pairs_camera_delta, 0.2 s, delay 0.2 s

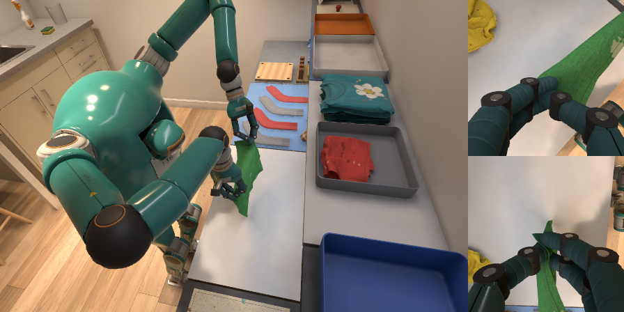R 0 115 792, 21 65 73, -94 -8 34, 0, tips 0 -3 145, 12 3 146, -12 3 147. L 53 -56 899, 31 90 30, -87 40 -30, 0, tips 0 0 143, 12 3 145, -12 -2 146. Base. Camera 877, -7 -70 -71

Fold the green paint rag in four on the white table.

R: position x=-15 y=-20 z=-18 rotation rx=-10.2 ry=-4.0 rz=+1.7 thumb thumb_x=+0 thumb_y=+29 thumb_z=-20 index index_x=+0 index_y=-22 index_z=-13 middle middle_x=+0 middle_y=-24 middle_z=-14 | L: position x=-11 y=+10 z=+23 rotation rx=+1.6 ry=+3.1 rz=+4.0 thumb thumb_x=+0 thumb_y=-23 thumb_z=-15 index index_x=+0 index_y=+19 index_z=-12 middle middle_x=+0 middle_y=+22 middle_z=-12 | base forward=+0 left=+0 turn_left=+0.0
